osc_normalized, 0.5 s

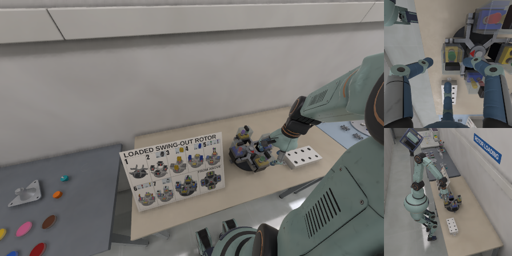R 251 -235 187, 0 -1 -100, 86 -51 1, 67, tips 0 -42 147, 36 21 147, -36 20 147. Base. Camera 51 188 683, 66 -18 -73, -27 -96 0

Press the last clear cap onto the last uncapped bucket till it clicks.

[-0.116, 0.001, 0.368, 0.000, 0.000, 0.000, 0.06, 0.000, 0.000, 0.000, 0.000, 0.000, 0.000, 0.000, 0.000, 0.000, 0.000, 0.000, 0.000]
